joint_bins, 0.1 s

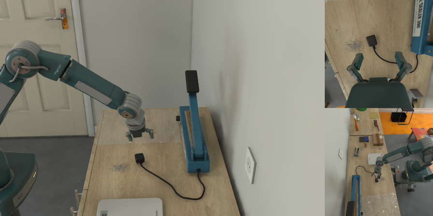R joints -9 30 96 -150 -48 -106, 562 164 141, 10 40 -91, 99 7 14, 70. Base. Camera 755 -975 916, -9 87 -49, 100 9 -1

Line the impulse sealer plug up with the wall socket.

127 135 120 123 117 123 254 128 128 128
